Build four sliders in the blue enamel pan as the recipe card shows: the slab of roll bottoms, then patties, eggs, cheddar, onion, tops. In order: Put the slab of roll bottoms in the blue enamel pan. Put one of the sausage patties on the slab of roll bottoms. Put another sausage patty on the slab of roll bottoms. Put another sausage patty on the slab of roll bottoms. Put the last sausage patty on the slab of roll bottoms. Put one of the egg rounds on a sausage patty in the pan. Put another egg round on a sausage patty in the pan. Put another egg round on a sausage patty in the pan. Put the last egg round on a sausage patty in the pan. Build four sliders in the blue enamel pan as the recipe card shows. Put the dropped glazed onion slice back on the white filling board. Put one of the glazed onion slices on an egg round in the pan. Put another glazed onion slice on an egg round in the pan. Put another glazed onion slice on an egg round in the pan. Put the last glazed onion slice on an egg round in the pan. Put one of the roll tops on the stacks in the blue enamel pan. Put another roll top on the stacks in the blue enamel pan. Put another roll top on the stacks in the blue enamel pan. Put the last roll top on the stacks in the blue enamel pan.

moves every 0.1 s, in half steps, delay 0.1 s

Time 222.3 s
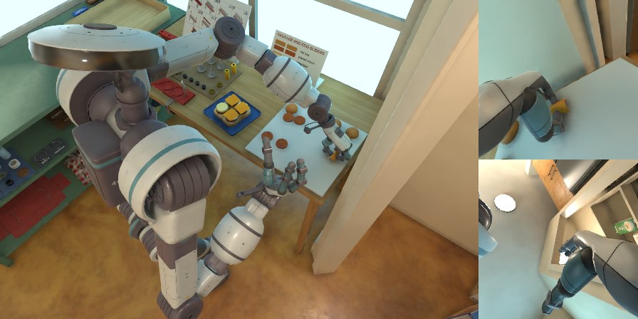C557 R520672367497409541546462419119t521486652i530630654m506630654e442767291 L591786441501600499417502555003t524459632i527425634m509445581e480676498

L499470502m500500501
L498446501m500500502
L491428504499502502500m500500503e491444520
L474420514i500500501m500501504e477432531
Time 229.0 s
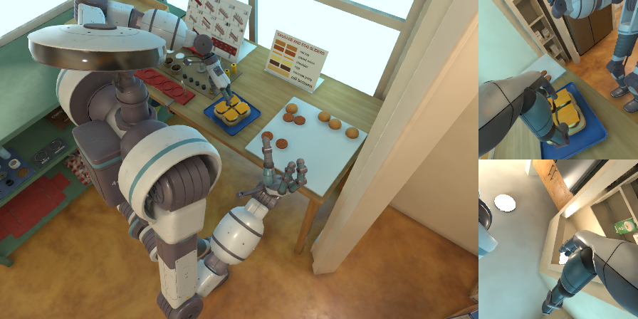C557 R520672367497409541546462419119t521486652i530630654m506630654e442767291 L467764511500600499433501574067t525495651i527383653m507432633e351663534

Lt498518501i507488501m502439522
Lt497507499m502472503
Lt498503499i503499500m501489499
hold
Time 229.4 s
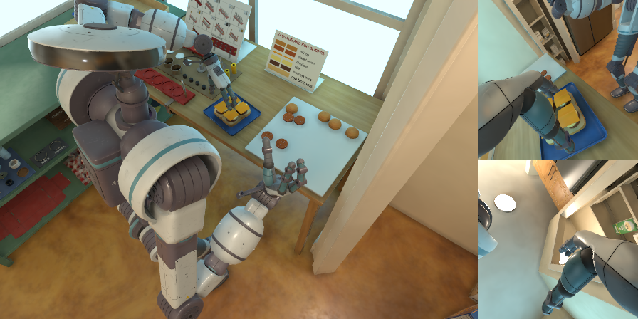C557 R520672367497409541546462419119t521486652i530630654m506630654e442767291 L467764511500600499433501574119t522512652i533371654m509375654e351663534

L503500497t499499500i500502500m500498500
L514500487502494501500t499500500i500501500m500499500
L529502477501488502500t500499500i500501500m500501500
L550502461503482505500e548490515
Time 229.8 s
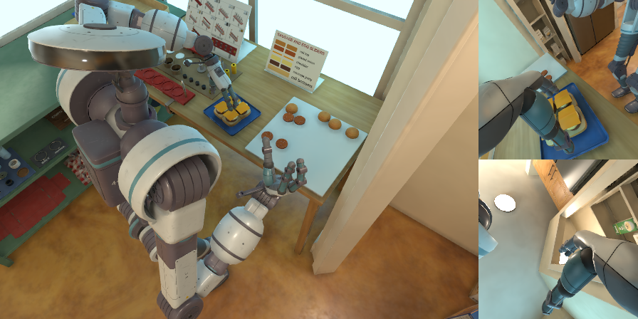C557 R520672367497409541546462419119t521486652i530630654m506630654e442767291 L469764509500600500431500572119t521513652i534372654m509371654e351663534

L566502445505476505500t500498501i500501501m500502501e569482520
L577502436507472506500e588480521
L580504430504470507500t500498501i500503501m500503500e596486519
L582500431505468505500e595506515
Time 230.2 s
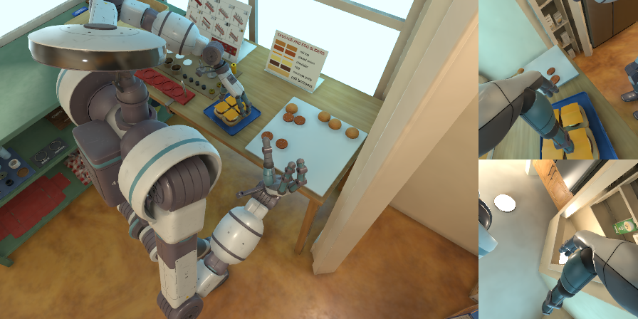C557 R520672367497409541546462419119t521486652i530630654m506630654e442767291 L483765498494600503419494558118t521511653i534372654m509373655e365660538

L582502431505468505500t500498500m500500499e596518511
L580504432504468507500t500498501m499500500
L584498433504468507500t500494501i500501500m500502500
L582504431504468507500t500499500m500502500
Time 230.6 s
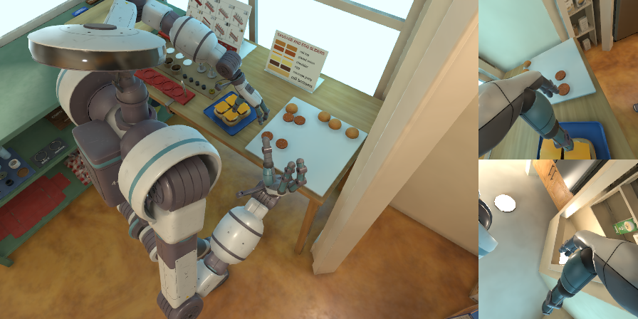C557 R520672367497409541546462419119t521486652i530630654m506630654e442768292 L503765482486599503407486534113t522508653i534375655m509375654e394663541

L582504433504468507500t500498500i500499500e617524487
L583504435504466507500t500502499i500501499e621522480
L581502437504466507500t500501500m500501500e619522473
L574506439502470507500e610524469
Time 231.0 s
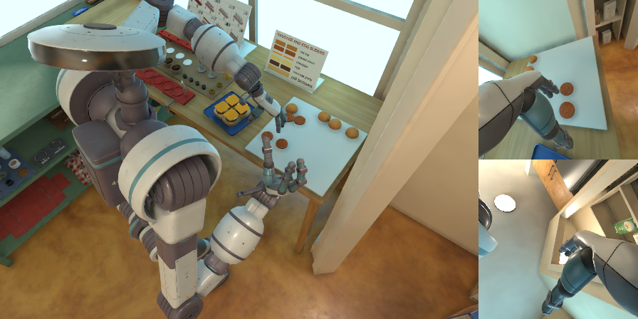C557 R520672367497409541546463419119t521486652i530630654m506630654e442767292 L518766469480598502403480513110t522507653i533377655m509376654e413666538

L565506449502474507500e593520469
L543510464501482504500e564518476
L522514479
L508510494
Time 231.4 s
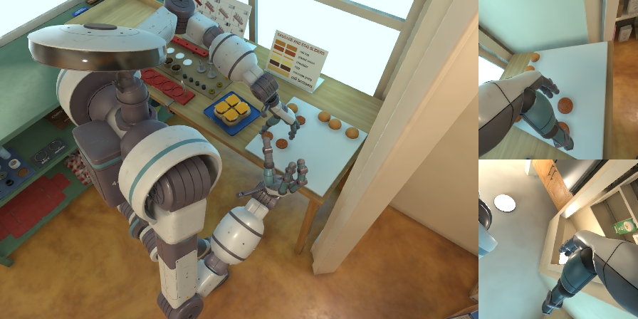C557 R521672366497409541546463419119t521486652i530630654m506630654e442767291 L530768460475597499403475497110t522507653i534377654m509377654e433670532

L501502498501500498500
hold
L500500500
L500504500
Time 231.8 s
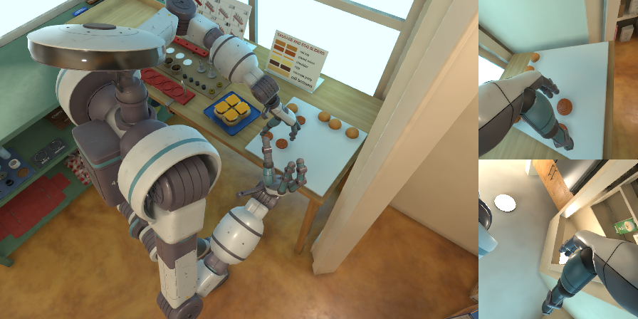C557 R520672367497409541546462419119t521486652i530630654m506630654e442767291 L530768459476597499403476497110t522507653i534377654m509377654e434672531

L500518500
L498532499
L495540497500498500500
L490536497500496500500
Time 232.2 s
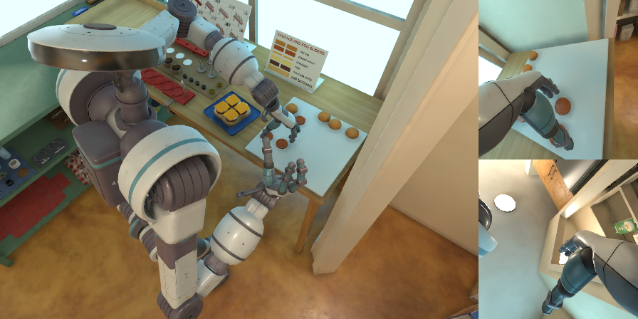C557 R520672367497409541546462419119t521486652i530630654m506630654e442767291 L530774459476597499403476496110t522507653i534377654m509377654e434676531

L478522496502492501500e491512502
L462506496502486501500e481504508
L449498491500480500500e470508511
L439502488500476500500e464518509
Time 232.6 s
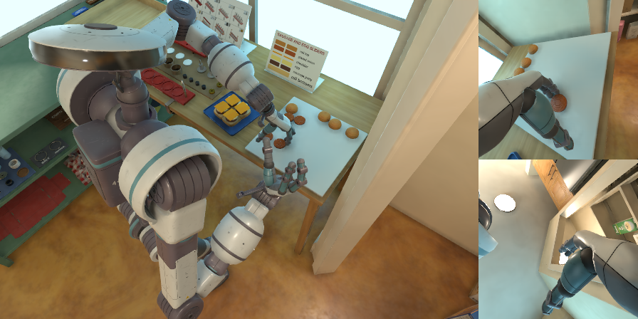C557 R520672367497409541546462419119t521486652i530630654m506630654e442767291 L522777457476597497404476487110t522507653i534377654m509377654e430678532

L439500488500484500500e464514509
L440500486500496500500e464506509
L438502492499514502500e459494514
L435500497499528502500i500500501e452484516
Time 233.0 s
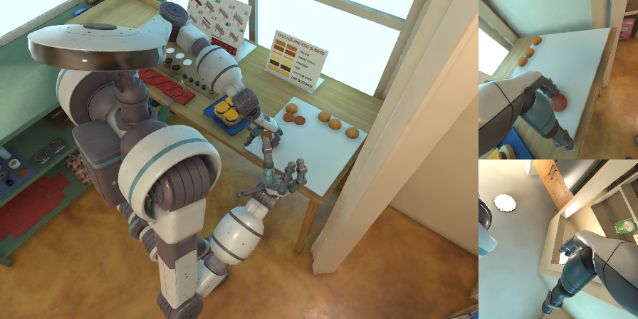C557 R520672367497409541546462419119t521486652i530630654m506630654e442767291 L511777455477597495405476481110t522507653i534377654m509377654e424680534

L435500502500530500500e448482515
L437500504500526500500
L442500507499524502500
L450502508499522502500
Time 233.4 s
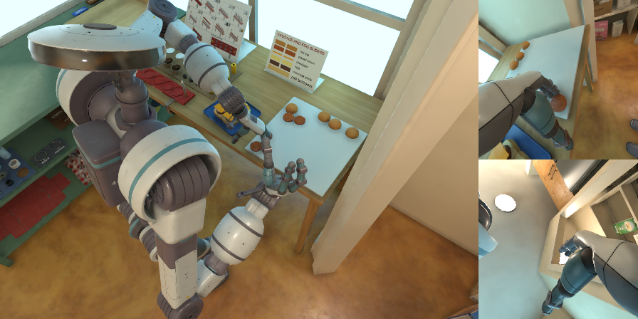C557 R520672367497409541546462419119t521486652i530630654m506630654e443767291 L497777456476597501403476501111t522508653i534377655m509377654e413677537

L465500507499516502500
L476500504499510502500
L489500501499506502500
hold
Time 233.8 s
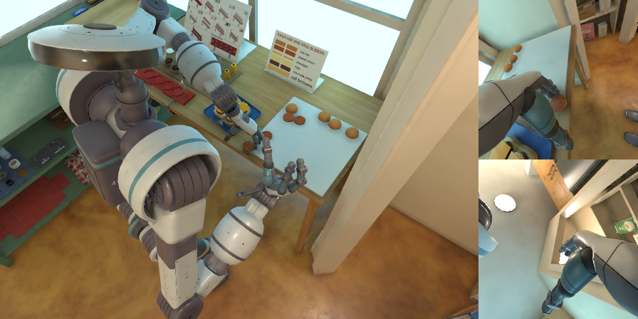C557 R520672367497409541546462419119t521486652i530630654m506630654e442767291 L490777457476597503404476512110t522508653i534377655m509377654e405675539

hold
L511498505500504500500t500499500i500501500m500502500
L519498507501512498500t500496500i500504500m500504500
L519498505499526496500t500496500m500505501e512476501
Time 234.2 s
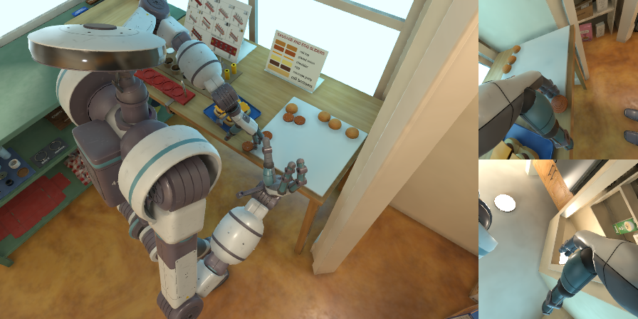C557 R520672367497409541546462419119t521486652i530630654m506630654e442767291 L491777458476597504404476514109t522507653i533377655m509378654e406674539

L512502501497542495500t500496499i500503499m500505500e510466503
L510502503496554493500t500496500i500503500m500505500e512458501
L508504502494560490500t500496500i500504500m500505500e520452501
L508504500492560492500t500494500i500505500m500505500e532444498
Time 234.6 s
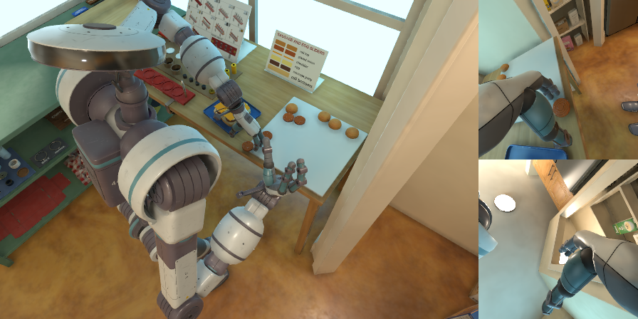C557 R520672367497409541546462419119t521486652i530630654m506630654e442767291 L494777458484598510416482551096t522501653i533383655m509385654e410665539

L506506500491558494500i500505500m500505500e546438491
L508502500493552494500t500495500i500504500m500505500e562424485
L504506499493546496500t500495500i500504500m500504500e555446486
L506504500495542497500t500495500i500504500m500504500e518498496
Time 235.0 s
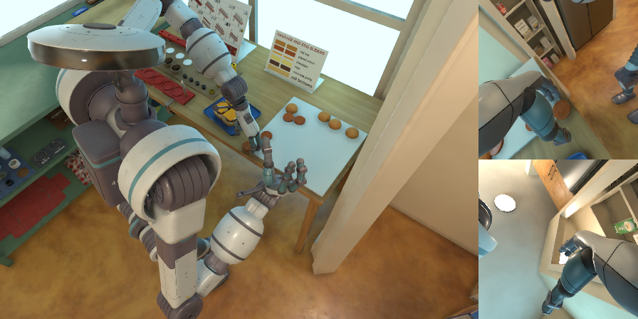C557 R520672367497409541546462419119t521486652i530630654m506630654e442767291 L496778459492599510438487577086t522495653i533388655m509390655e417655537

L504504499495544497500t500495500i500504500m500505500e480556507
L501504498492550498500t500496500i500504500e463592509
L500506500490554497500t500496500i500504500m500505500e472594503
L502504501490556497500t500496500i500504500m500504500
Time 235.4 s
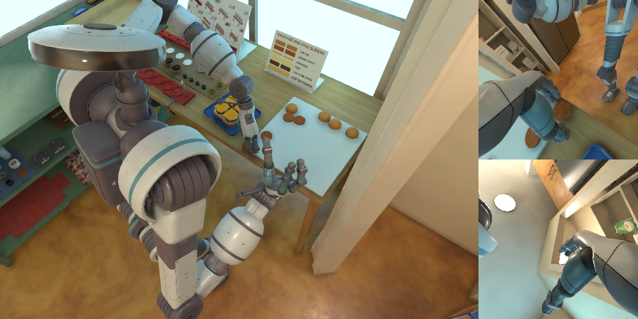C557 R520672367497409541546462419119t521486652i530630654m506630654e442767291 L497779458497600507468493595075t522490653i533393655m509395655e416663538

L503506497492554500500t500496500i500504500m500505500
L503508495496542501500t499496500i500505500
L503514497498528499500i500505500
L501522498t500497500i500502500m500502500
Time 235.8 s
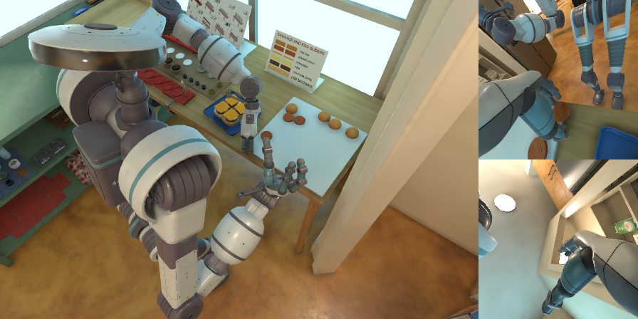C557 R521672366497409541546462419119t521486652i530630654m506630654e442767291 L497780457500600502502498600065t521485653i533399655m509400655e418674536

L498522499t500501500m501500500e512508495
L498514499t500499500i501500500
Li500501500
Lm499500500
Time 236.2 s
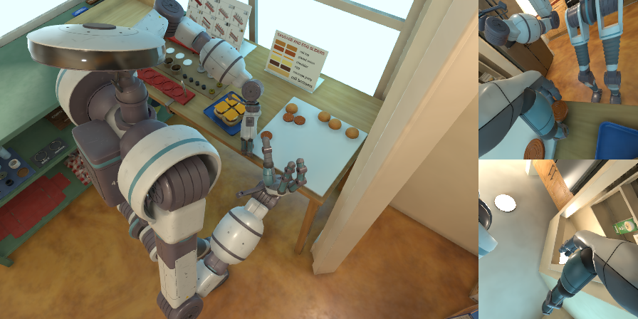C557 R520672367497409541546462419119t521486652i530630654m506630654e442767291 L497784457500600501505499600064t521484653i534400655m510400655e420676536

hold
Lt500498500i500503500
L498500501t500494500i500506500
Lt500491500i500509500
Lt500490500i500505500
